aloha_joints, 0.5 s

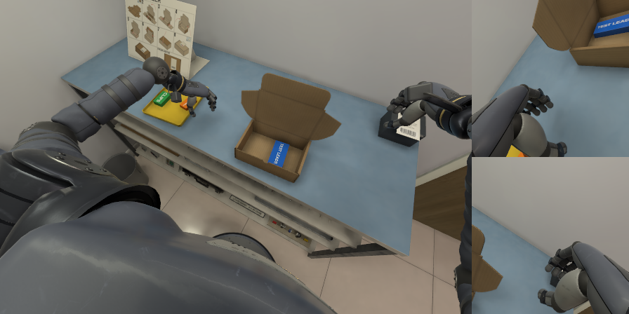R joints 41 33 -24 126 29 -95 43, 548 -173 1080, 27 14 -95, 96 0 28, 30, tips 15 24 125, 21 69 125, 4 70 126, -12 70 122, -28 72 109. L joints 18 62 -19 97 78 -59 -25, 515 370 883, 0 -1 -100, -80 60 -1, 62, tips 15 -8 124, 21 -85 125, 4 -85 125, -12 -86 122, -27 -87 109. Torso joints 715. Base. Head 26 60. Camera 110 30 1410, 45 22 -87, 44 -90 0
[0.307, 1.076, -0.338, 1.700, 1.370, -1.036, -0.438, 0.65, 0.015, -0.008, 0.124, 0.021, -0.085, 0.125, 0.004, -0.085, 0.125, -0.012, -0.086, 0.122, -0.027, -0.087, 0.109, 0.719, 0.573, -0.424, 2.205, 0.503, -1.658, 0.746, 0.32, 0.015, 0.024, 0.125, 0.021, 0.069, 0.125, 0.004, 0.070, 0.126, -0.012, 0.070, 0.122, -0.028, 0.072, 0.109, 0.715, 0.000, 0.000, 0.000, 0.455, 1.047]

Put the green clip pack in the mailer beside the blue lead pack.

[0.274, 1.119, -0.259, 1.451, 1.365, -0.949, -0.392, 0.65, 0.015, -0.008, 0.124, 0.021, -0.085, 0.125, 0.004, -0.085, 0.125, -0.012, -0.085, 0.122, -0.027, -0.087, 0.109, 0.720, 0.573, -0.424, 2.205, 0.503, -1.659, 0.746, 0.31, 0.015, 0.024, 0.124, 0.021, 0.069, 0.125, 0.004, 0.069, 0.125, -0.012, 0.071, 0.122, -0.028, 0.072, 0.109, 0.715, 0.000, 0.000, 0.000, 0.455, 1.047]
